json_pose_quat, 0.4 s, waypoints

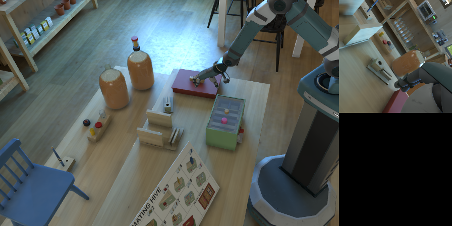R 315 -488 982, -14 -13 -98, 65 -76 1, 96, tips 15 -12 123, 21 101 126, 4 106 125. Base. Camera 1096 387 2065, -35 -58 -74, -80 59 -8
{"arm": {"position": [0.315, -0.488, 0.982], "rotation": [0.036, 0.933, 0.347, -0.086], "gripper": 0.096, "thumb": [0.015, -0.012, 0.123], "index": [0.021, 0.101, 0.126], "middle": [0.004, 0.106, 0.125]}, "base": [0.000, 0.000, 0.000]}

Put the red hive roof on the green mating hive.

{"arm": {"position": [0.260, -0.619, 0.941], "rotation": [0.044, 0.941, 0.313, -0.124], "index": [0.021, 0.105, 0.124]}}
